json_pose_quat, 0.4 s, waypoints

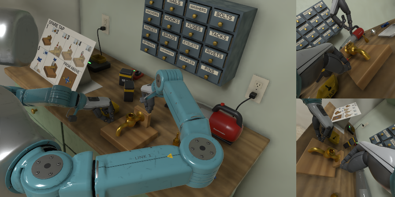R 540 -123 169, 12 0 -99, 46 89 6, 0, tips 15 39 124, 17 52 125, 6 43 68. L 475 8 80, 36 -26 -90, -82 36 -44, 0, tips 15 -39 124, 17 -51 126, 6 -44 66. Base. Camera -94 -546 713, 69 47 -55, 62 -78 11
{"right": {"position": [0.540, -0.123, 0.169], "rotation": [0.061, 0.238, 0.969, 0.014], "gripper": 0.000, "thumb": [0.015, 0.039, 0.124], "index": [0.017, 0.052, 0.125], "middle": [0.006, 0.043, 0.068]}, "left": {"position": [0.475, 0.008, 0.080], "rotation": [0.087, -0.523, 0.821, -0.211], "gripper": 0.000, "thumb": [0.015, -0.039, 0.124], "index": [0.017, -0.051, 0.126], "middle": [0.006, -0.044, 0.066]}, "base": [0.000, 0.000, 0.000]}

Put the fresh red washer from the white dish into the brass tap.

{"right": {"position": [0.581, -0.203, 0.158], "rotation": [0.134, 0.228, 0.964, 0.032], "gripper": 0.025, "thumb": [0.015, 0.019, 0.124], "index": [0.015, 0.074, 0.125], "middle": [0.006, 0.043, 0.075]}, "left": {"position": [0.535, 0.001, 0.099], "rotation": [-0.051, -0.685, 0.704, -0.184], "gripper": 0.018, "thumb": [0.015, -0.024, 0.124], "index": [0.016, -0.070, 0.126], "middle": [0.006, -0.043, 0.074]}}
